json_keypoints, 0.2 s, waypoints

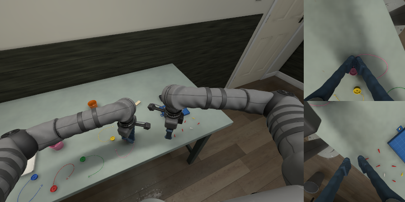R 403 -152 87, 0 0 -100, 92 -39 0, 20. L 442 37 12, 0 0 -100, -87 49 0, 0. Camera 99 -14 648, 68 -12 -72, -17 -98 0
{"right": {"points": [402.1, -152.1, 206.6, 384.1, -144.4, 86.5, 420.9, -160.1, 86.7]}, "left": {"points": [441.6, 36.7, 131.8, 433.3, 41.7, 11.8, 450.7, 31.8, 11.8]}}

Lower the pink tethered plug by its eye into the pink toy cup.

{"right": {"points": [402.0, -135.1, 208.1, 379.4, -125.5, 88.0, 425.4, -145.1, 88.2]}, "left": {"points": [441.3, 44.0, 141.7, 432.4, 45.3, 21.6, 449.8, 35.5, 21.9]}}
